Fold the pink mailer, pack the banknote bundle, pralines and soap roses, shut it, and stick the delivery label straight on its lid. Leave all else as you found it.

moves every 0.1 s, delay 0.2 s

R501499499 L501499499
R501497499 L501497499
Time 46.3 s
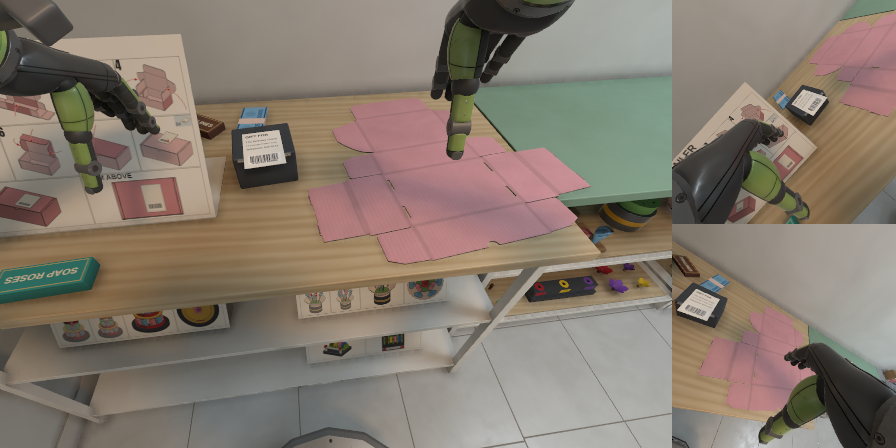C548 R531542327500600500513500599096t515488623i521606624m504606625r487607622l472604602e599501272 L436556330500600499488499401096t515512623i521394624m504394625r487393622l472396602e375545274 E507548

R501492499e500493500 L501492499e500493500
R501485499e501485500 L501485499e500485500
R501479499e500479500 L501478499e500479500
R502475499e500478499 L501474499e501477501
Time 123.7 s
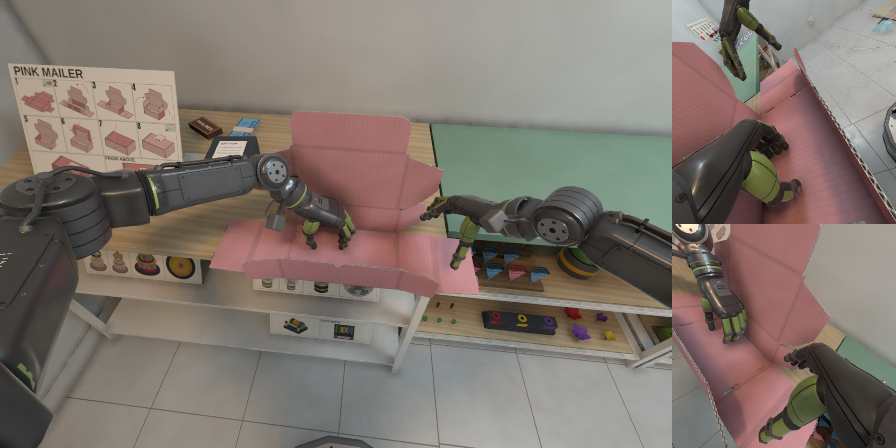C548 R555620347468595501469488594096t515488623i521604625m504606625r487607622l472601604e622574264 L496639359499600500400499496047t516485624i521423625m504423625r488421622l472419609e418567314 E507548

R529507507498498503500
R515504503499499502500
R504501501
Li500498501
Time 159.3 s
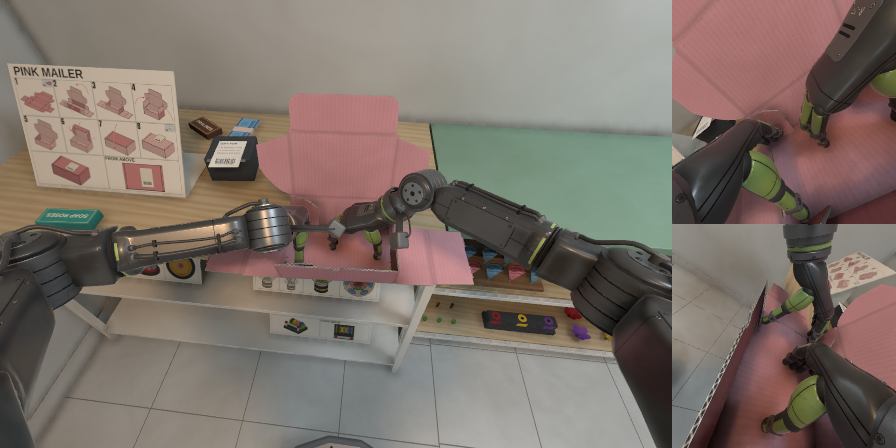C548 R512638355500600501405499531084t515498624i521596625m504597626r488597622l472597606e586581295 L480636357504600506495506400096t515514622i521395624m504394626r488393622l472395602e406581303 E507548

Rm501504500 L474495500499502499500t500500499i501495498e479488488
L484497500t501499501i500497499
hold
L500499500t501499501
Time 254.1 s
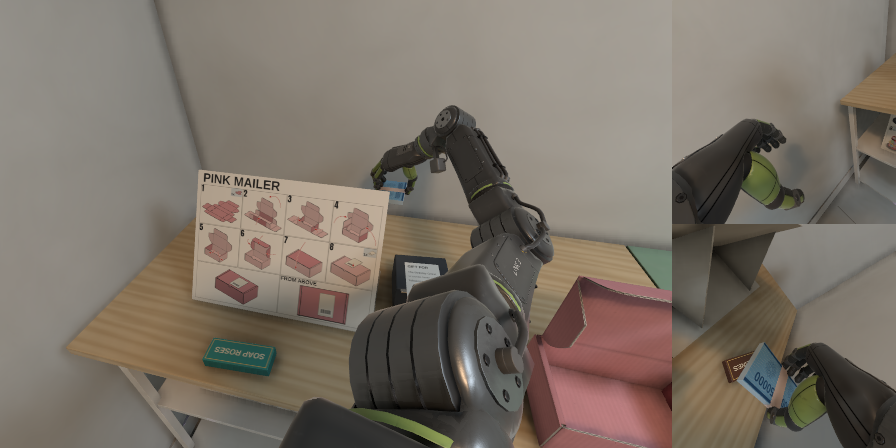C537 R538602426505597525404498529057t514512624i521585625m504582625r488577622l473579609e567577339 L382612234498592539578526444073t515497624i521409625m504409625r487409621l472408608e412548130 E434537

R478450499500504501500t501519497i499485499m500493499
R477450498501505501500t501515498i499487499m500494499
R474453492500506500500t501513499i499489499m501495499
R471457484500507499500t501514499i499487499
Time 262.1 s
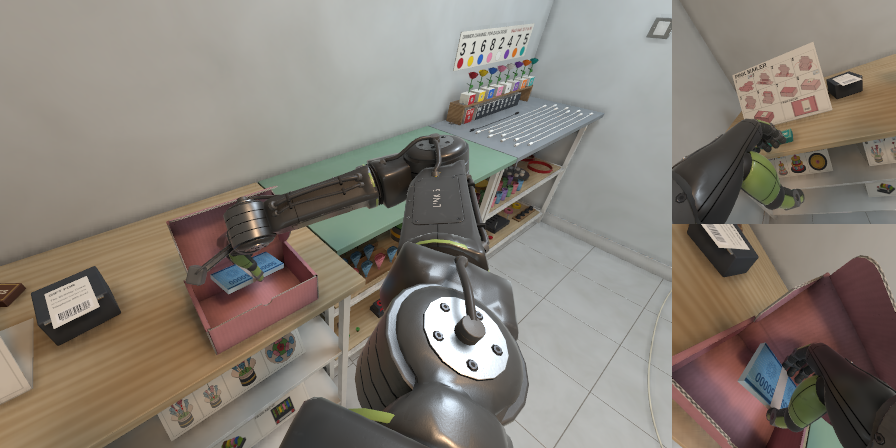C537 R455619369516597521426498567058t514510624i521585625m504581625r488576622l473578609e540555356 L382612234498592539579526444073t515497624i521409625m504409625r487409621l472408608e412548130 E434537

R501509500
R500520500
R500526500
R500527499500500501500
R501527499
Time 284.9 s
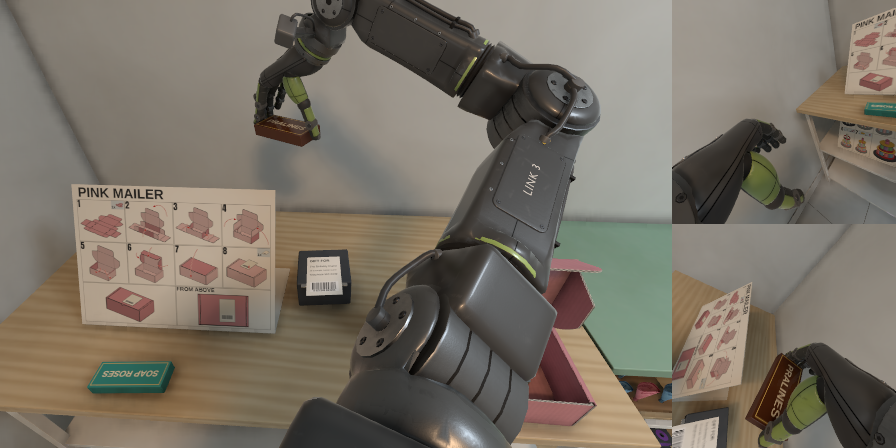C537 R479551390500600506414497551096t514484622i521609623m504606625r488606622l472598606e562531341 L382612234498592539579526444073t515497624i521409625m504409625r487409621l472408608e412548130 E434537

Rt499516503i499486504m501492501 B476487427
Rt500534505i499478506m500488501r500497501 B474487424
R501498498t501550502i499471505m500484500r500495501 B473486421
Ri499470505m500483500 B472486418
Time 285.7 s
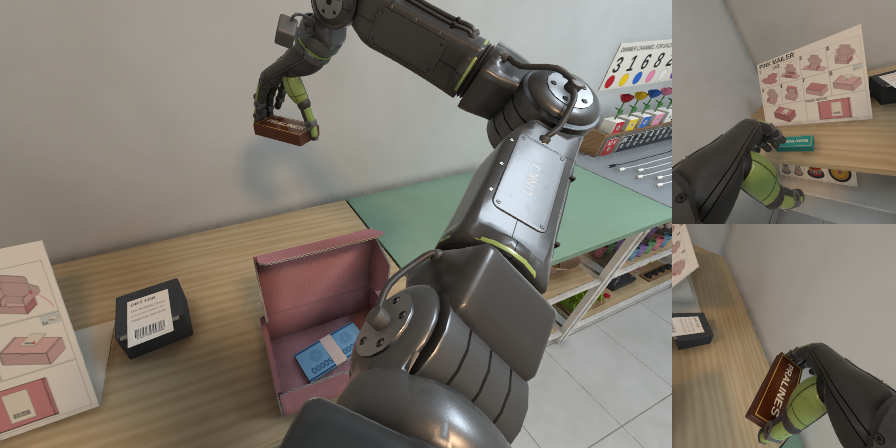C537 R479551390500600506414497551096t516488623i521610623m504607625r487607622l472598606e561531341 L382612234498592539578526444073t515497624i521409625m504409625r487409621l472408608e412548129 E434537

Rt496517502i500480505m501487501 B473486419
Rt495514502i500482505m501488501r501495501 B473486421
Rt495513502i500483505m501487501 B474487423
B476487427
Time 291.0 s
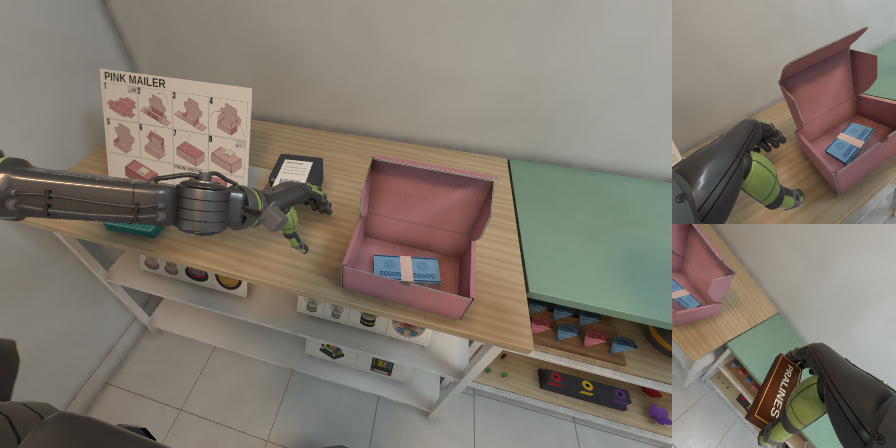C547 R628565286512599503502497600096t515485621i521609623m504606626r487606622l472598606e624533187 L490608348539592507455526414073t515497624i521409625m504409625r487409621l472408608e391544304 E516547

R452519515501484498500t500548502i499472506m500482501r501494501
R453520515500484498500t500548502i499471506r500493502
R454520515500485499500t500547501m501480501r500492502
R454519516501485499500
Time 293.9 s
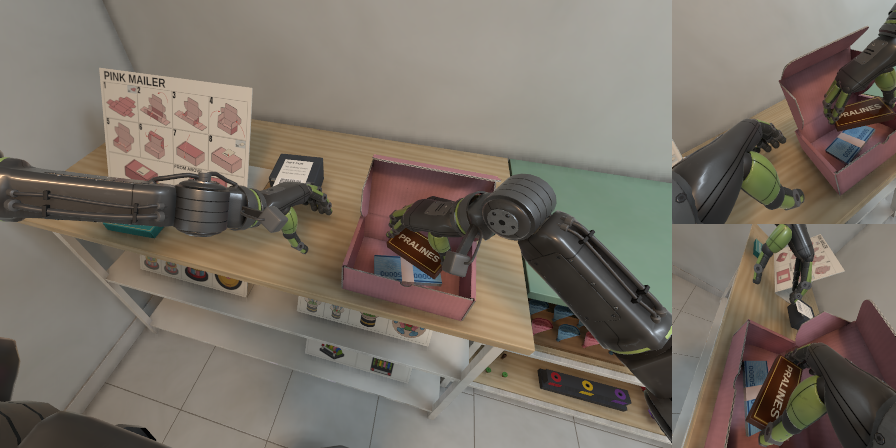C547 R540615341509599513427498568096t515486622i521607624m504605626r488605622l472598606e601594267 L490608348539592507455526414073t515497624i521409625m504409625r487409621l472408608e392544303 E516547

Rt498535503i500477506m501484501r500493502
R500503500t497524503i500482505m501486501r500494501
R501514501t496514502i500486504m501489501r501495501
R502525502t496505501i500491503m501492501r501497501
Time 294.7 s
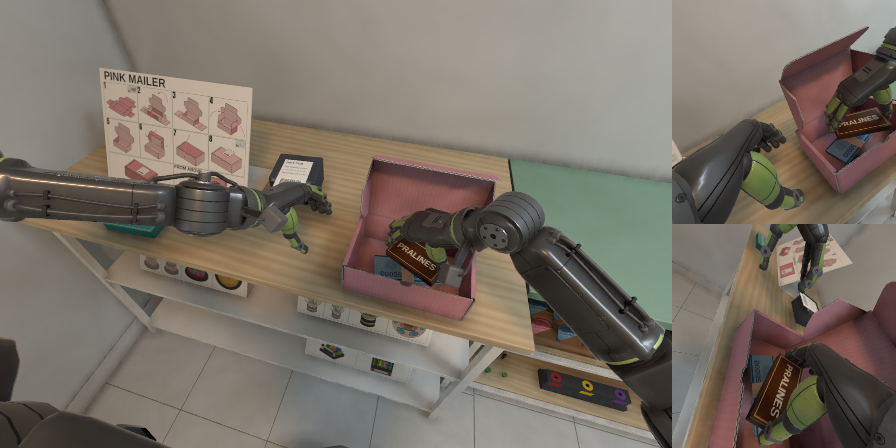C547 R540625342509599513427498568096t514485622i521609623m504607625r488607622l472598606e600598264 L490608348539592507455526414073t515497624i521409625m504409625r487409621l472408608e392544303 E516547

R501515499t500529504i499483504m500488500r500496501
R500511499t501548502i499475505m500483500r500494501
R500507498t501550502i499474505r500494501
R501506498i500473505m501482500
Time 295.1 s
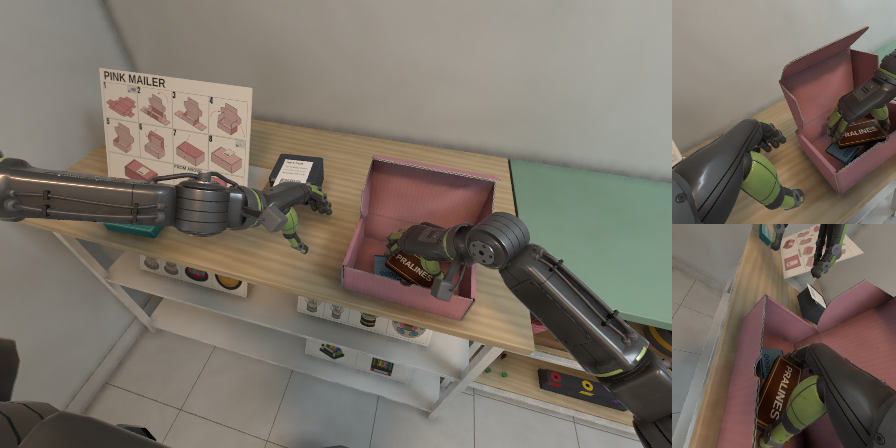C547 R541634343509599513427497568096t514484621i521606624m504604625r487605622l472598606e599601262 L490608348539592507455526414073t515497624i521409625m504409625r487409621l472408608e392544303 E516547

hold
Rr501494501
Rt499529504i500484504m501489501r500496501
R500504498t500505501i500498501m500498500r500499500
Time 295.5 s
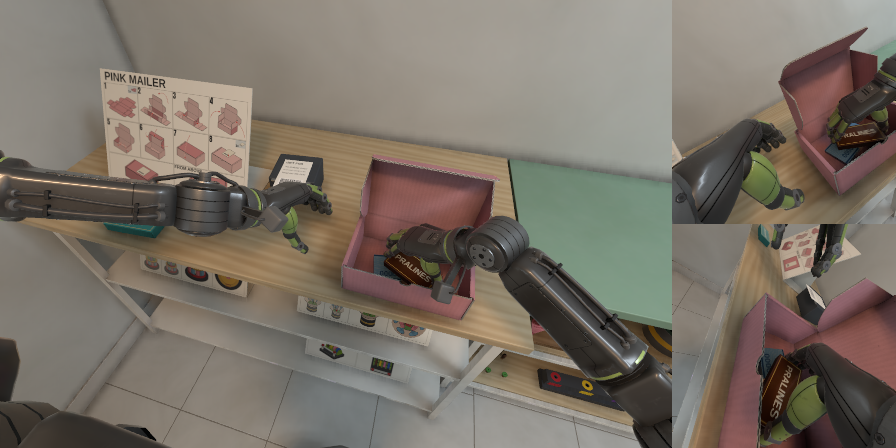C547 R540634343508599515427496568096t516485622i520607624m504605625r487604622l472598606e599602262 L490608348539592507455526414073t515497624i521409625m504409625r487409621l472408608e392544304 E516547

R500500498t500498500i500502500m500502500r500502499l500501499
R500491498t499497499i500503499m500504499r500504498l500503498
R499478496t499493497i500508496m500507496r500506497l500508495
R498465493t497488492i501513491m500513491r501510494l500512492
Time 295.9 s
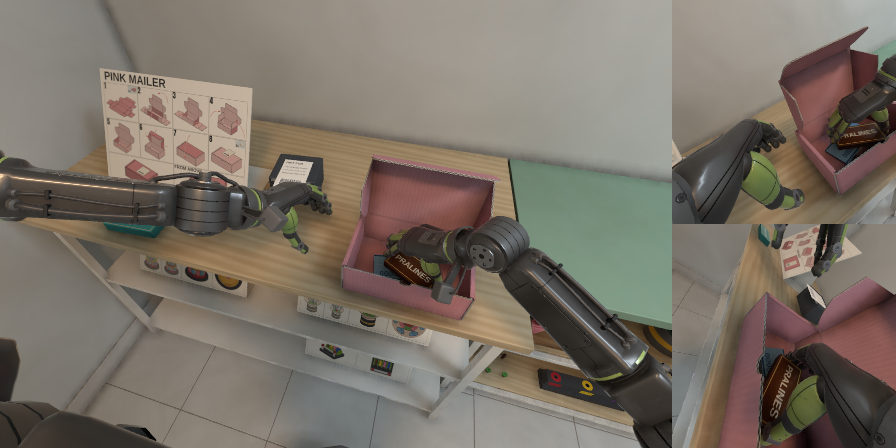C547 R541634343508599514427496568096t517484622i520609623m503606625r487606622l472598606e599602261 L490608348539592507455526414073t515497624i521409625m504409625r487409621l472408608e392544303 E516547

R498460490t499493495i501509494m500508494r501509495l500511493
R499463490t499498498i501502497m500503498l500508495
R499471492t502502501i501498501r500502499
R500485496l500502499
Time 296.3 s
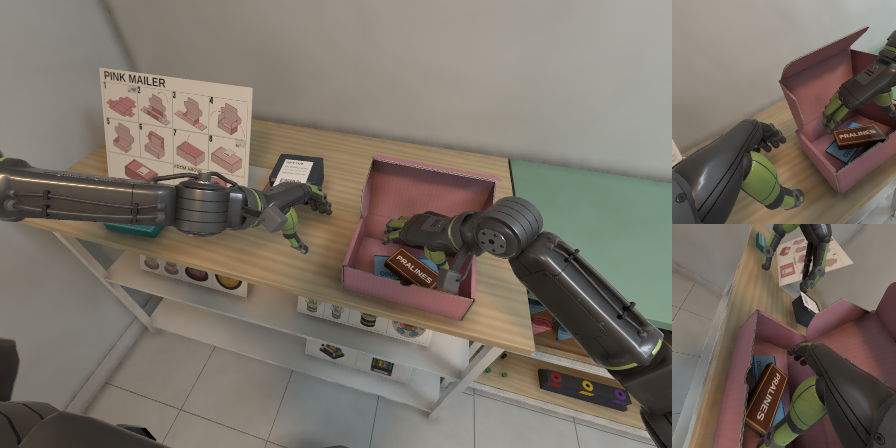C547 R540622340509599514427497568096t515474616i520618617m503617618r488615616l472609598e601598264 L490608347539592507455526414073t515497624i521409625m504409625r487409621l472408608e392544303 E516547

Rt502501501
Rt499502500
R500499499i500499500
hold
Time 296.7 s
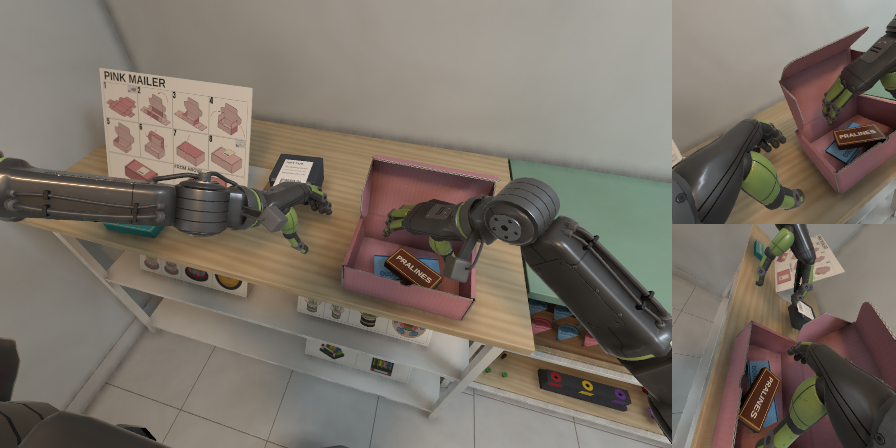C547 R539615338509599513427498568096t517476617i521617618m503616619r488617615l472613596e601595266 L490608348539592507455526414073t515497624i521409625m504409625r487409621l472408608e392544303 E516547

R501499498 L500499499t500498500r500501500l500501500
R508499492 L491501502500497501500t500499500i500502500m500501500
R516499485 L479504505501493501500
R524499477 L469506508501489502500
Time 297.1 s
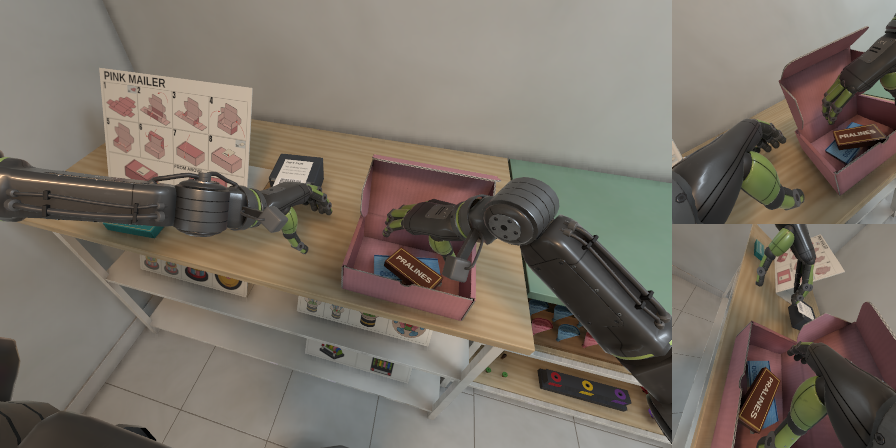C547 R539615338509599513427498568096t515478617i521616618m503616619r488617615l472613596e601595266 L490608348539592507455526414073t515497624i521409625m504409625r487409621l472408608e392544303 E516547

R530499471 L462508510500487503500m500501500
R534499469 L458508512499487503500
R534499469 L457508513498487503500
R534500468 L458507513497488504500
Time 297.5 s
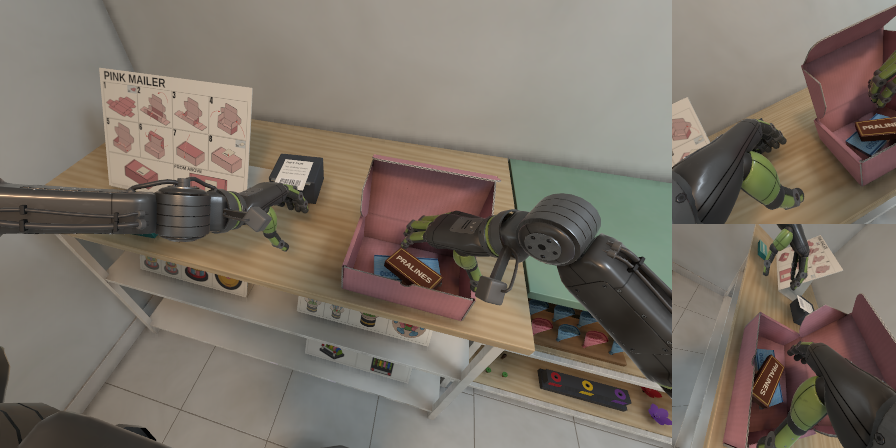C547 R549615330509599513427497568096t515478617i521616618m503616619r488617615l472613596e610595256 L478611352535593513468525409071t515496624i521411625m504410625r487410621l473412609e386548296 E516547

R534500468 L459506513496490504500
R535499468 L459505514495492504500
R534499469 L459505513495494504500
R530500471 L459504513494496504500
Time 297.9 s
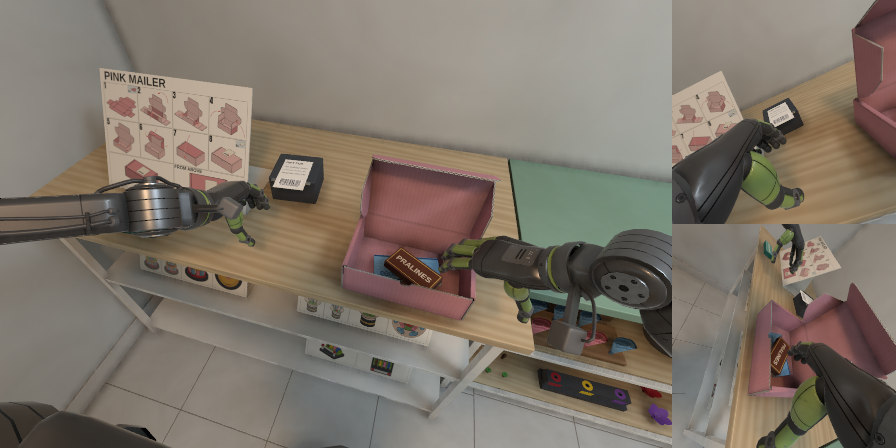C547 R563615316509599514427497568096t515478617i521616618m503616619r488617615l472613596e621590238 L458615358528595514483520403070t515496624i521411625m504410625r487410621l473412609e380550288 E516547

R526500475 L458504513493498505500
R520499482 L457503514494500505500
R513499488 L456503514494502504500
R507499493 L455504513494503504500
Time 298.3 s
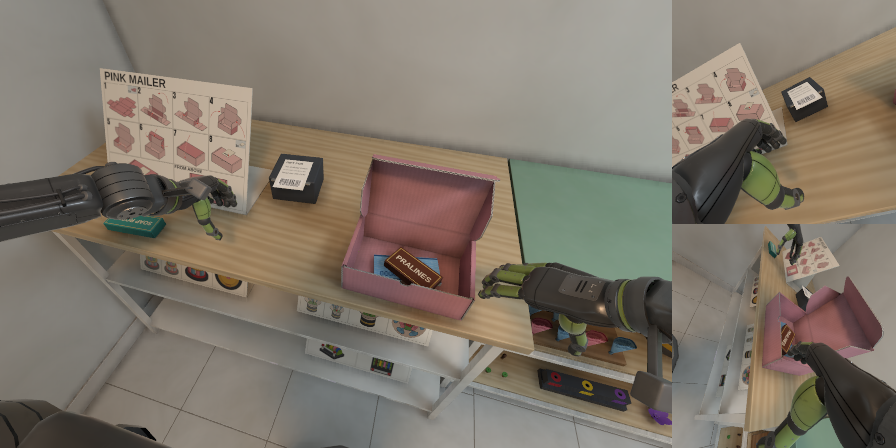C547 R577615304509599514427497568096t515478617i521616618m503616619r488617615l472613596e629580219 L440618364521598507489509401070t515496624i521411625m504411625r487410621l473412609e377551283 E516547

L454505513495503504500
L453506513497504504500
L452505513498504504500
L452505513499504503500
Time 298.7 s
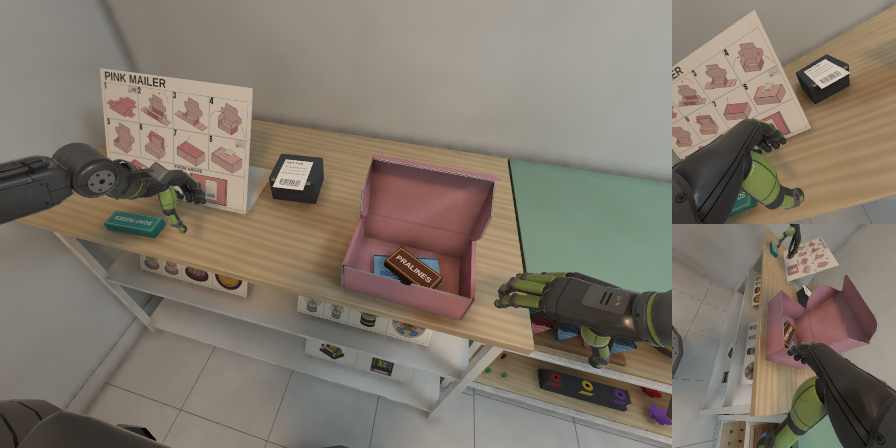C547 R580614301509599513427497568096t515478617i521616618m503616619r488617615l472613596e631575214 L420620370515599498485500401070t515496624i521411625m504410625r487410621l473412609e377551281 E516547

L452507512500503503500
L453508512502502503500
L454508512502501503500
L458507511502501502500
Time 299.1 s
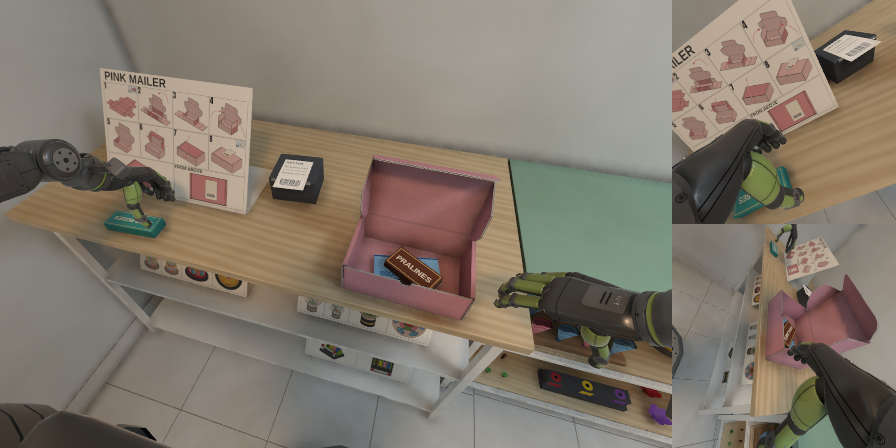C547 R580614301509599513427498568096t515478617i521616618m503616619r488617615l472613596e631575214 L398623376511599495480497402070t515496624i521411625m504410625r487410621l473412609e378551284 E516547

L465506509503500502500
R501500499 L478503505
hold
hold
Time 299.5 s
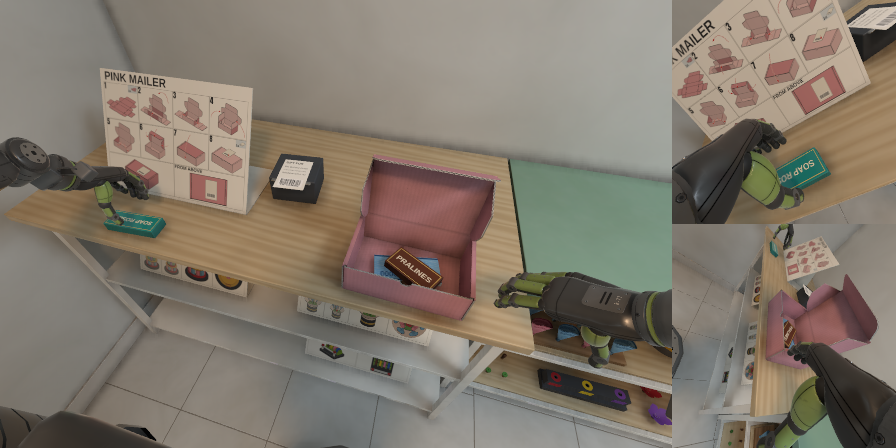C547 R580614301509599513427498568096t515478617i521616618m503616619r488617615l472613596e631575214 L380627381508600497479499402070t515496624i521411625m504411625r487410621l473412609e381553289 E516547

L501498498
hold
hold
hold
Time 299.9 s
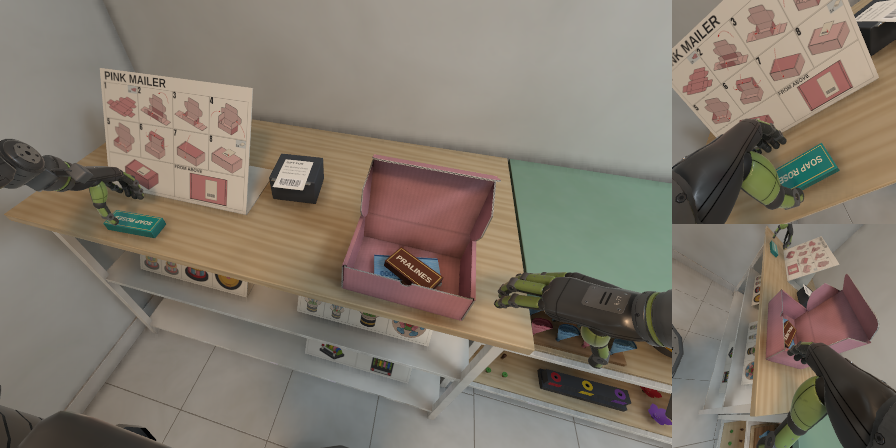C547 R580615301509599513427498568096t515478617i521616618m503616619r488617615l472613596e631575214 L378627381507600498479500402070t515496624i521411625m504411625r487410621l473412609e381554290 E516547

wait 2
L498508499500501500500
L496517500
L496520500
L498517500501501500500t500493500i500506500m500506500r500506500l499502500
L500516499t500487500i500512500m500512500r500512500l499509500
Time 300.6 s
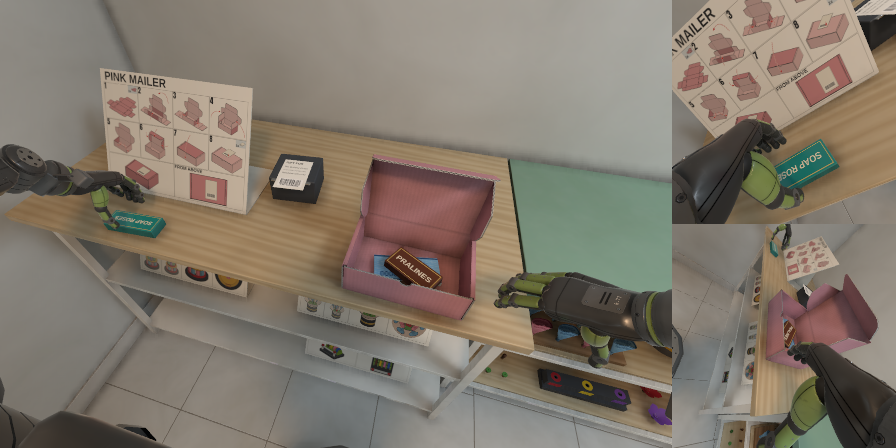C547 R580615301509599513427498568096t515478617i521616618m503616619r488617615l472613596e631575214 L377631381507600498478499402070t515496624i521411625m504411625r487410621l473412609e383555292 E516547

L501514499500500500500t500487500i501512500m500512500r500512500
L500508499t500489500i501512500m500512500r500512500
Lt500496500i500502500m500501500r500506500l500503499
Lt501482497i499508499m500503499l500503499
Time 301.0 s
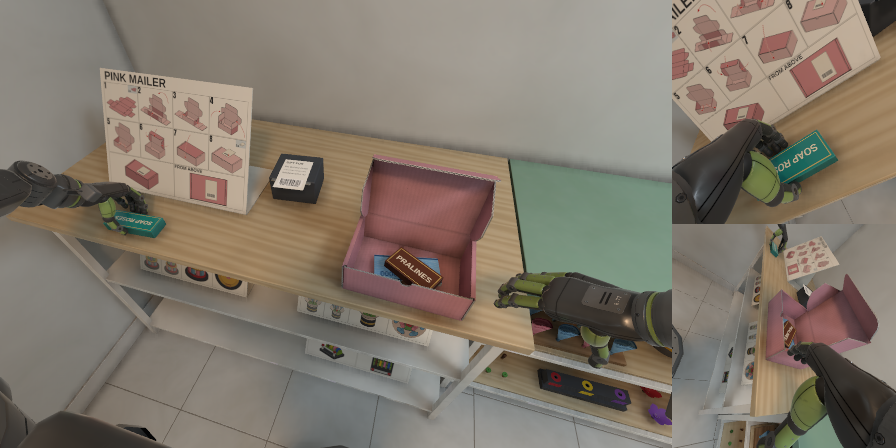C547 R580615301509599513427498568096t515478617i521616618m503616619r488617615l472613596e631575214 L376639381507600498478500403050t515486624i521421625m504421625r487420621l473421610e385559295 E516547

L501499498t503464489i499516496m500506497r500504499
Lt505456483i499522494m500511497r501506499l500501500
Lt504458484i500523494l500504500
Lt503457483i500527493m500515497
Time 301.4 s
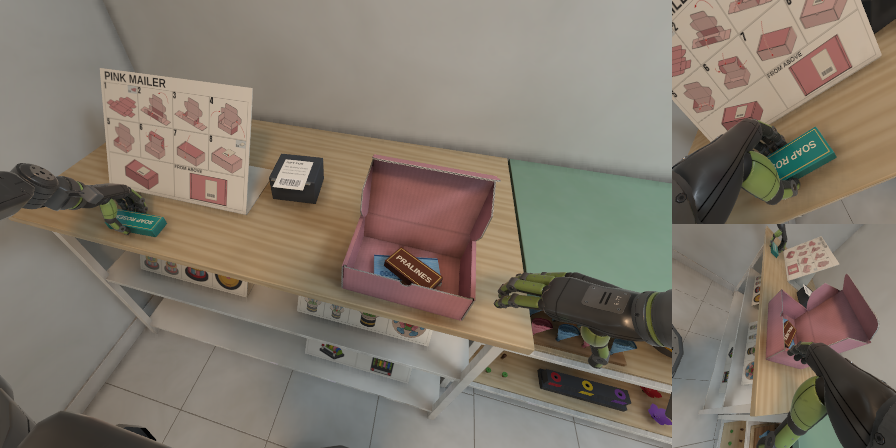C547 R580615301509599513427498568096t515478617i521616618m503616619r488617615l472613596e631575214 L376640382507600498478500403043t515481624i521424625m504424625r487424622l473424609e385560295 E516547

Lt502458484r500507499
L500496499t501463487i499524494m500513497r500506499
L500487499t500468490i500519496m501510498r500505499
L502476498t499474493i500515497m501507498r501504499l501502500
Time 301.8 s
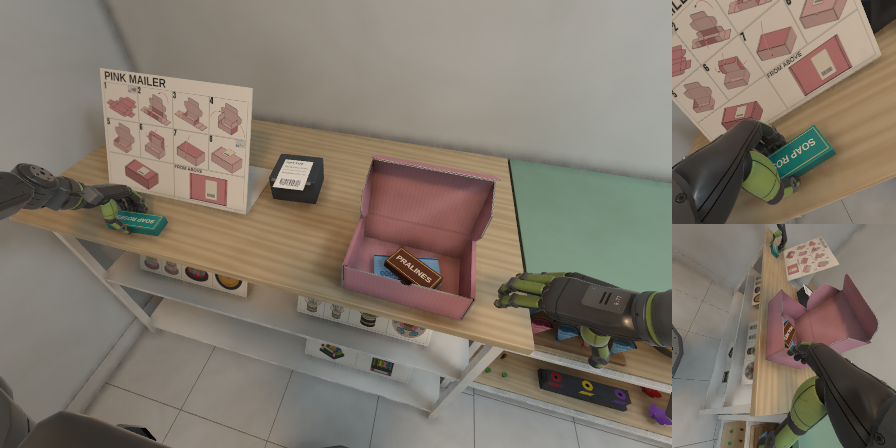C547 R580615301509599513427498568096t515478617i521616618m503616619r488617615l472613596e631575214 L376640382507600498478500403041t517480624i521424625m504425625r488425622l472426609e385560295 E516547

L508470496t498479495i500513498m501506499r501503500
L517471493t497482496i500511498m500505499r501502500
L531479487500501500500t497483496i500510498r500502500l500501500
L543487483499501500500t497482496
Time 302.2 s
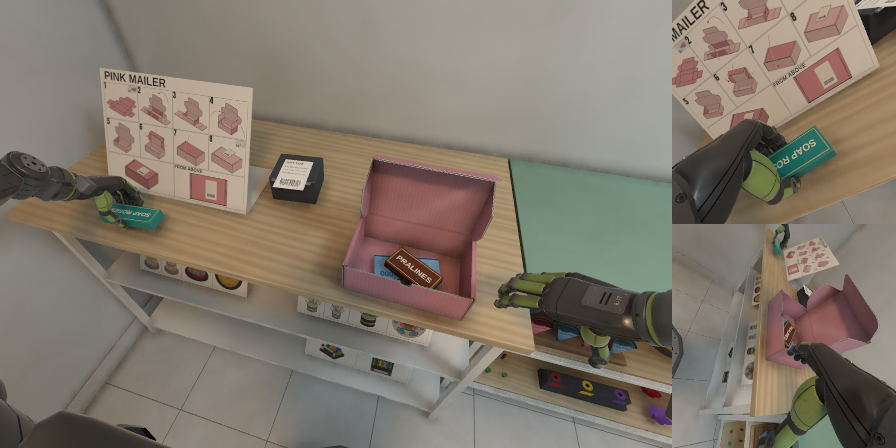C547 R580615301509599513427498568096t515478617i521616618m503616619r488617615l472613596e631575214 L377632381507600498478500402042t517481624i521425625m504425625r488425621l473426609e382556291 E516547

L548490482499501500500t498474493i500514497m500506498r500503499
L549490482499501500500t500466490i500517496m500509498r500504499
L549490481499501499500t501462487i500519495m500510497r501505499
L549491481499501499500t501461487i499520495
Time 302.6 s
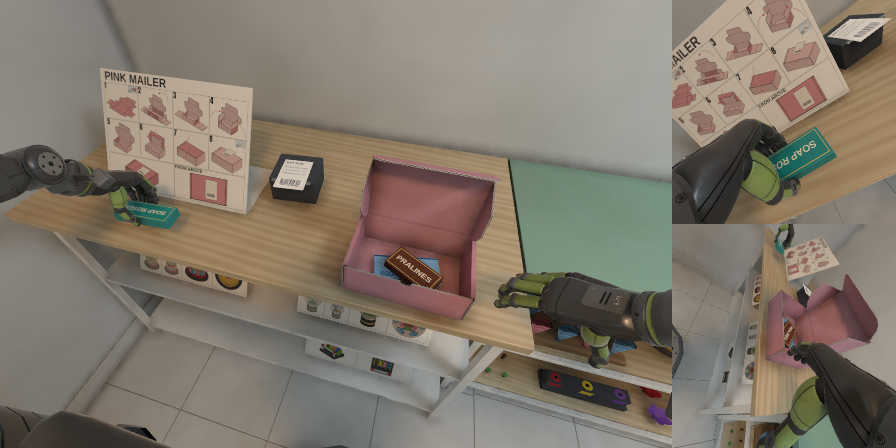C547 R580615301509599513427498568096t515478617i521616618m503616619r488617615l472613596e631575214 L394626375507600498477499403042t515482624i521425625m504425625r487425622l473426609e377553282 E516547

L549491481499501500500t501462487
L549491481499501500500t500464489i499519496
L549491481499501499500t500467490i500518496m501509498r500504499
L549491481499501499500t499470492i500516497m501508499
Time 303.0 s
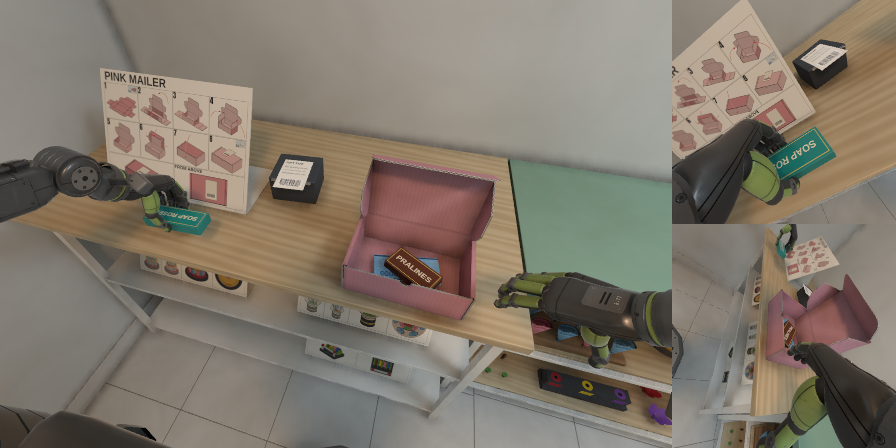C547 R580615301509599513427498568096t515478617i521616618m503616619r488617615l472613596e631575214 L415622367507600496475498403041t515481624i520425625m504425625r488425621l473426609e376553279 E516547

L548491481499502500500t499474493i500514497m501507498r500503500
Re500500500 L549491481t498476494i500513497m500506498e508494517
L549491482499501499500t498478495i500512498m500505499r500502500
L549491482498501499500i500511498r500503499
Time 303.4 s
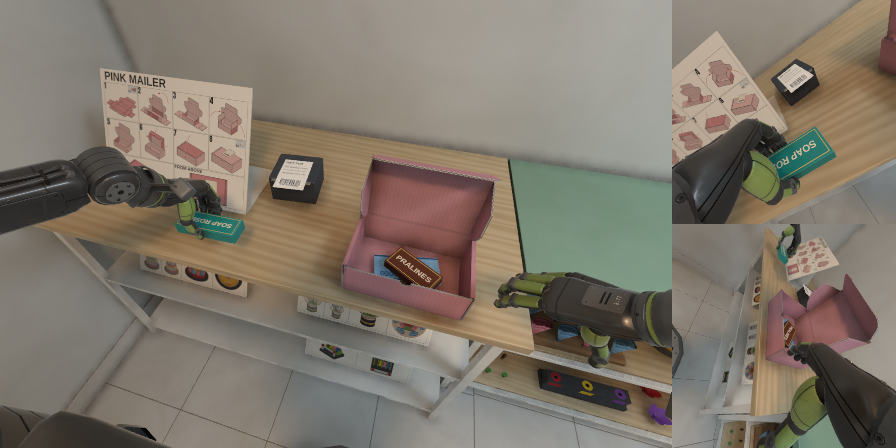C547 R580615301509599513427498568096t515478617i521616618m503616619r488617615l472613596e630575214 L436619359507600495473497404042t515482624i521425625m504425625r487425621l473426609e377552282 E516547

L549493481t499475494i500513498m500506499
L549492482499501500500t499473493i500514497m500507498
L549493483500502499500t500469492i500516497m501508498
L550495484t500468491i500516496e529492534
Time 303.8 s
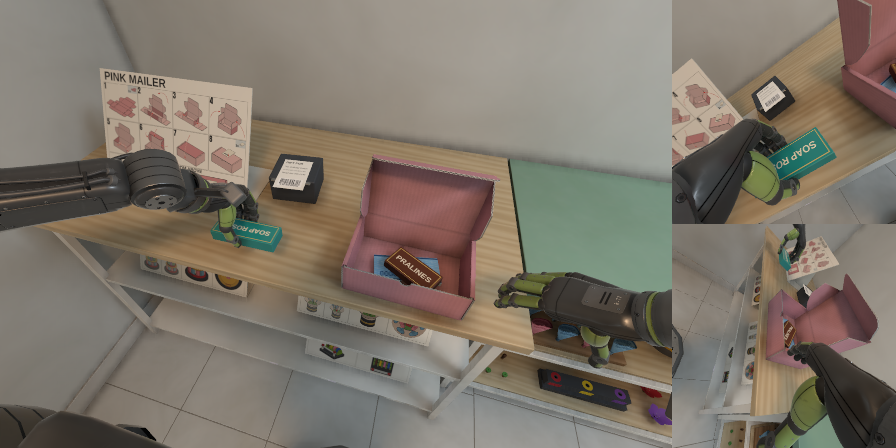C547 R580615301509599513427498568096t515478617i521616618m503616619r488617615l472613596e630575214 L458615352508599493472496404042t515482624i521425625m504425625r487425621l473425609e383550293 E516547

L550495485500501500500
L550495485501501500500m500508498
L551496485t500469491
L551496485501501499500e546496531
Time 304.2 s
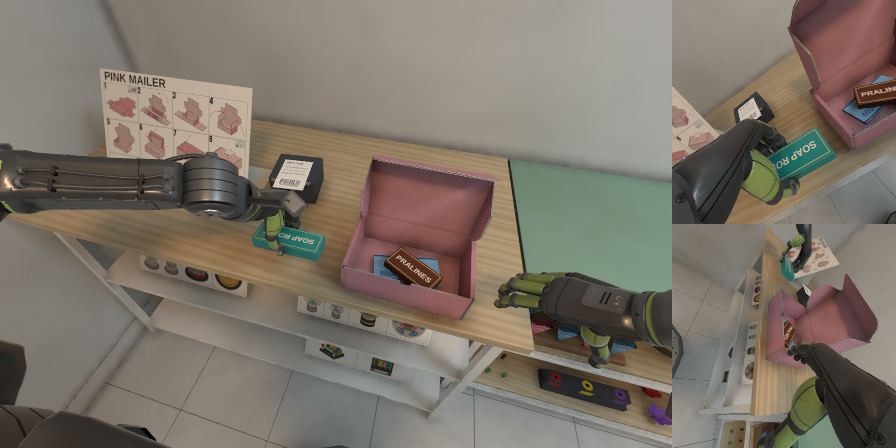C547 R580615301509599513427498568096t515478617i521616618m503616619r488617615l472613596e630575214 L479613345508599493470496405042t515482624i521426625m505425625r487425621l473425609e395547307 E516547

L550496486501502500500e549495528
L550497487t500470492i499515497e552497524
L550498492501502500500e551500520
L550500498e552501515
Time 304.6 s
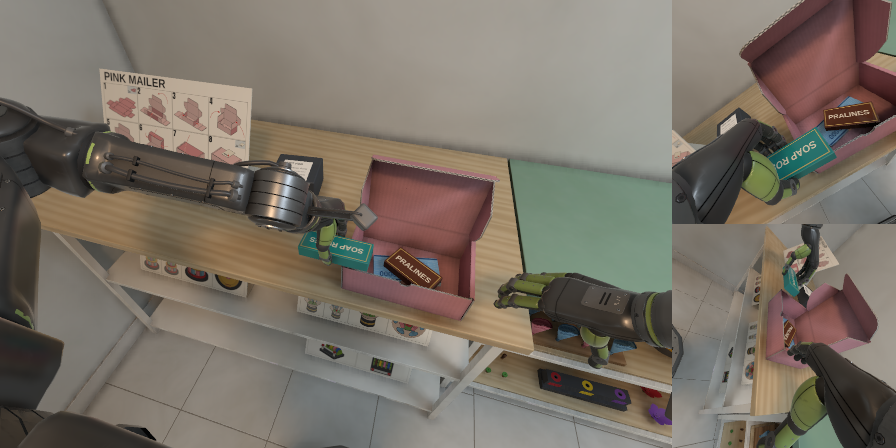C547 R580615301509599513427498568096t515478617i521616618m503616619r488617615l472613596e630575214 L502612339508600495468498405042t515482624i521426625m504425625r487425621l473425609e415545321 E516547

L549502508501502500500t500472492i500514497m500507498
L546507514501503500500t499473493
L539504515502503500500
L528504512502502500500
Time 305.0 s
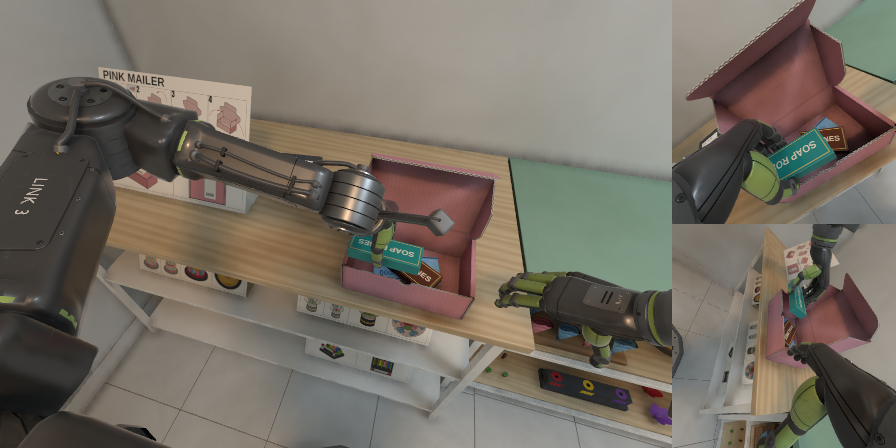C547 R580614301509599513427498568096t515478617i521616618m503616619r488617615l472613596e630575214 L524612339507600495466498406042t515482624i521425625m504425625r487425621l473425609e437545327 E516547

L514501506
L503499502
hold
hold
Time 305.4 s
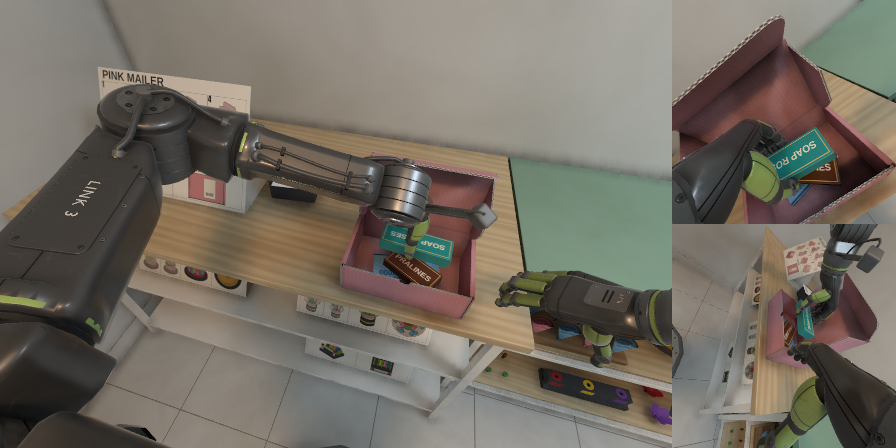C547 R580614301509599513427497568096t515478617i521616618m503616619r488617615l472613596e630574214 L537614344506600497463500407042t514482624i521425625m504425625r487425621l473425609e449547328 E516547

hold
hold
L498500499
hold
L497499500
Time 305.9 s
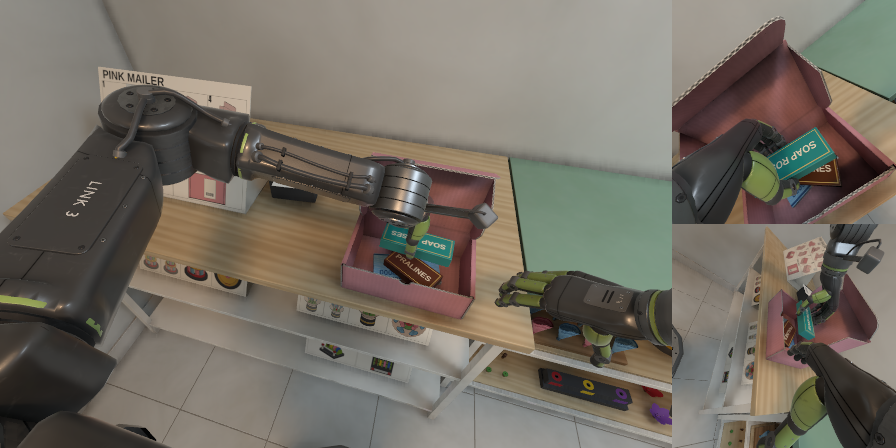C547 R580614301509599513427497568096t515478617i521616618m503616619r488617615l472613596e630574214 L537614344507600497463500407042t514482624i521425625m504425625r487425621l473425609e449547328 E516547

hold
hold
hold
L501508502
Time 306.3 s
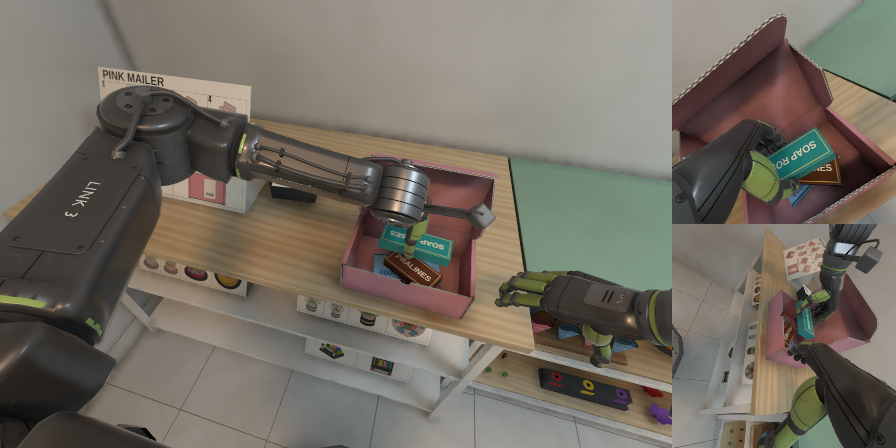C547 R580614301509599513427497568096t515478617i521616618m503616619r488617615l472613596e630574214 L536614345507600497463500407042t514482624i521425625m504425625r487425621l473425609e449547328 E516547

L502518505
L502523507
L502522507
L501518504
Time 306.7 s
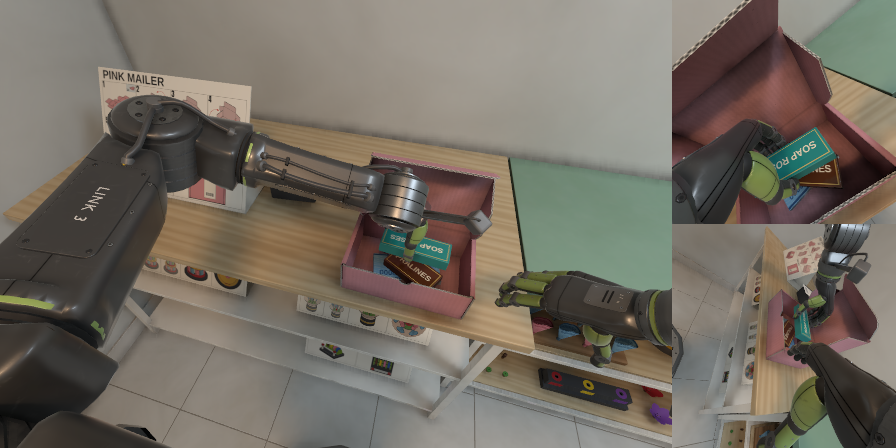C547 R580614301509599513427497568096t515478617i521616618m503616619r488617615l472613596e630574214 L537619346506600497463500407042t514482624i521425625m504425625r487425621l473425609e450550329 E516547

L500514501
L499512500e502504500
Re500501501 L498511499e503504499
L499505499
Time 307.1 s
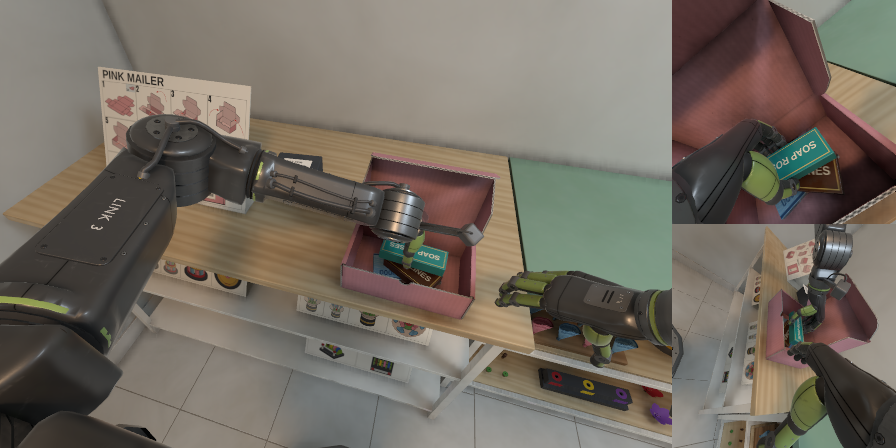C547 R580613301509599513427497568096t515478617i521616618m503616619r488617615l472613596e630574214 L538627348507600497463500407042t514482624i521425625m504425625r487425621l473425609e451556328 E516547

L499500500
hold
hold
hold
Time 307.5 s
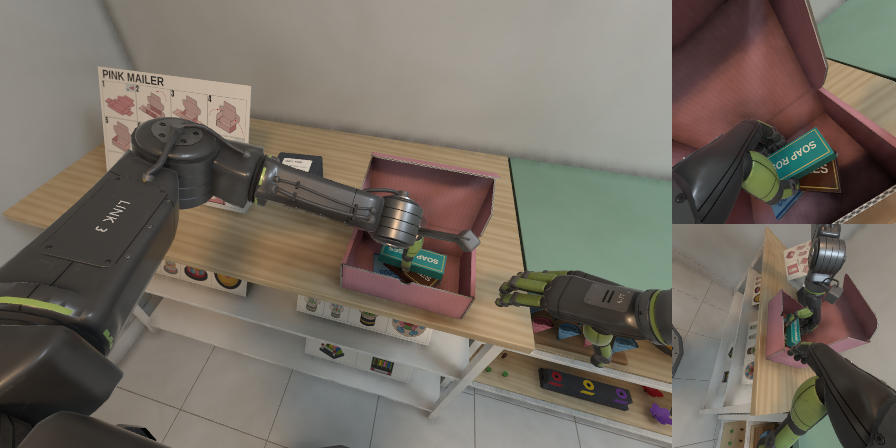C547 R580613301509599513427497568096t515478617i521616618m503616619r488617615l472613596e630574214 L538630348507600497463500407042t514482624i521425625m504425625r487425621l473425609e452557328 E516547

hold
hold
L499498500
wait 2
Lt500472493r501503500l500502500
hold
Lt500486498i500507499m500503500r500502500l500501500
L499498499t499500500i500501500m500501500r499500500l501500500
L498493499t500502500i500498500m500498500r500498500l500498500
L498486498t500503500i500496500m500496500r500495500l500496500
L498478497t500509500i500489500m500489500r500489500l500487500
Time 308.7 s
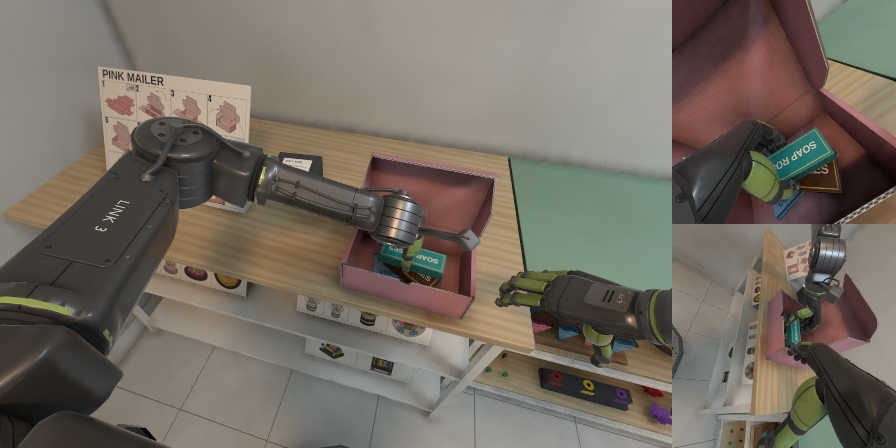C547 R580613301509599513427497568096t515478617i521616618m503616619r488617615l472613596e630574214 L538629348507600497463500407044t515484625i521425625m504425625r487425622l473425609e452556328 E516547

L497472493t500509500i500490500m500490500r500491500l500491500
L496471491t500506500i500494500m500494500
L496474490t501501500m500499500l500498500e495483500
L497480493e498486499
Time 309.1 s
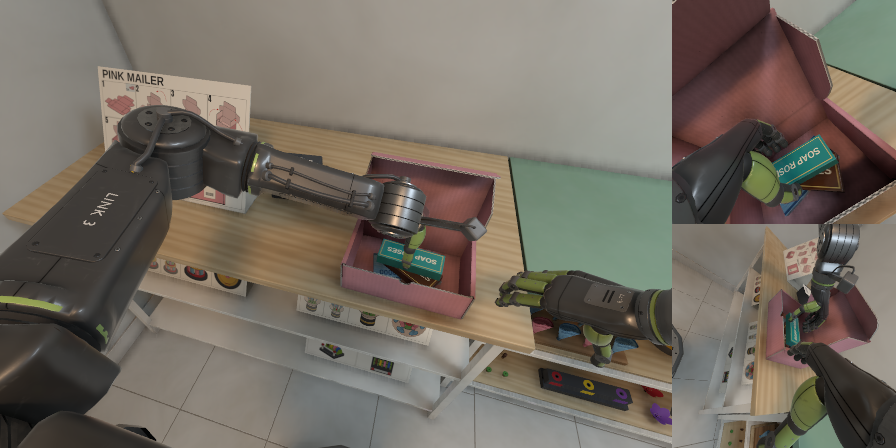C547 R580613301509599513427497568096t515478617i521616618m503616619r488617615l472613596e630574214 L537621347507600498463500407061t514491625i521416626m504415625r487415622l473414609e450552329 E516547

Re500502501
L498499498t500499500
L499497500500501500500
hold
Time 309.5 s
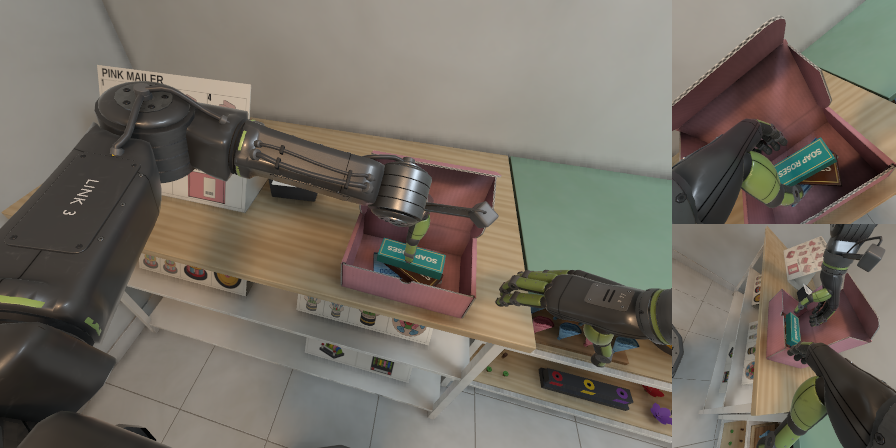C547 R580613301509599513427498568096t515478617i521616618m503616619r488617615l472613596e630574214 L536613344506600497463500407063t515492625i521414625m504414625r487414622l473412609e449546329 E516547

hold
R497499506499506503500t500508505i500490506m501489506r500489506l500484510 L497487494t500513500i500488500m500487500r500487500l500492497
R496499512498512506500t500511506r500488506 L495475488500499501500t500514500i500486500m500486500l500490497
R496499515498515508500i500489506m500489505r500489505 L493466483r500489500
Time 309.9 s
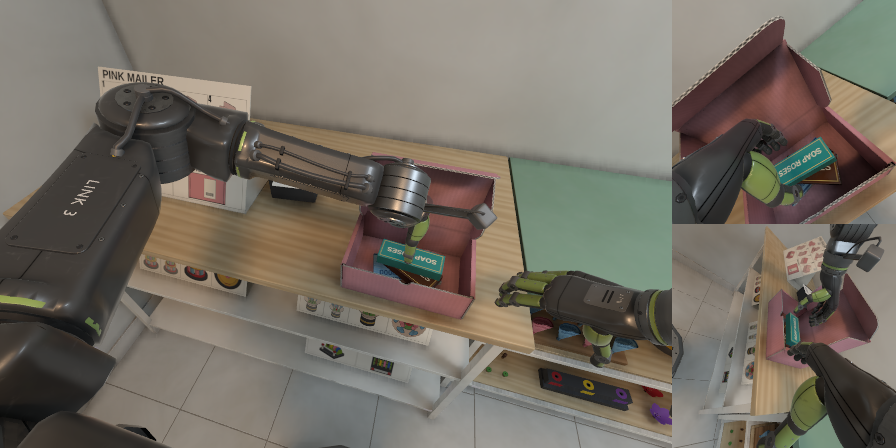C547 R580614301509599513427497568096t515478617i521616618m503616619r488617615l472613596e630574214 L536613344506600497462500407063t515492625i521414625m504414625r487414622l473412609e449547328 E516547

R496499515498516508500t500508503i500488503m500489501r500490502l500495502 L492460479499500501500l500496498
R495499515498516508500t500508502i500490501m500487500r500487500l500497501 L491456477499500502500l499497499
R495499515498515508500i500489500m500489500r500488500 L491456478499499502500e498471494
R496499515498515508500t500505501i500496500r500495500 L493455482499499502500l500499500e499471493
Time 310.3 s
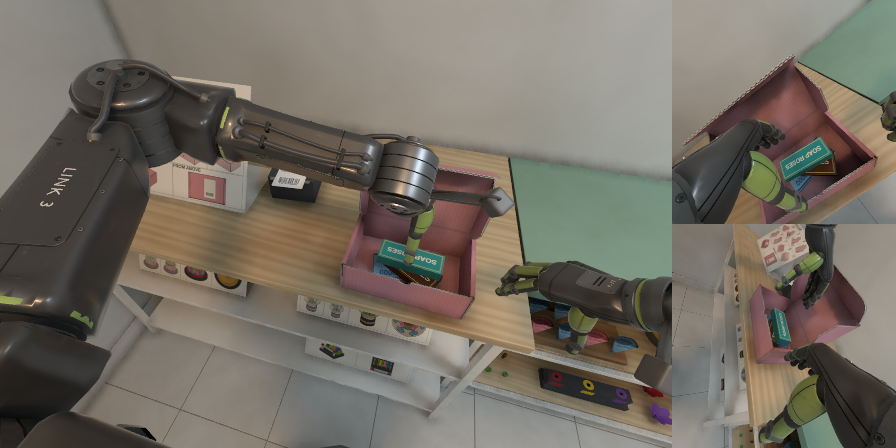C547 R579614307500600509444493582096t515489623i521603625m504603625r488604622l473595607e628580218 L534600337505600497463499407090t515506625i521400625m504401625r487401622l473403606e447539328 E516547

R496499515498515508500t500506500i500496500r500498500 L498453489499499502500e502472492
R495499514498515508500m500499500 L507455502499498501500
R496499514498516508500t500505500 L514459515499498500500
R496499515498516507500i500498500m500499500 L517467527498498501500l500499500
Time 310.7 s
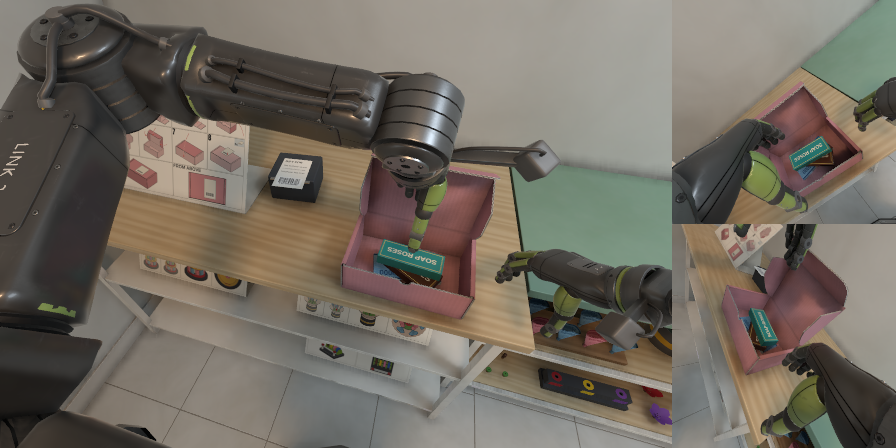C547 R577614314490599506465490593082t515496624i521593625m504592625r488593622l473590609e626585224 L532581330503600496465497406091t515506625i521400625m504401625r487400622l472401605e446527325 E516547

R496499515498515507500t500502500i500500501 L516476537496498502500
R496500515497515508500i500501500 L513487543494499503500
R496499515498515508500i500501500 L510495545494500504500
R495499514498515508500 L507498539495500504500
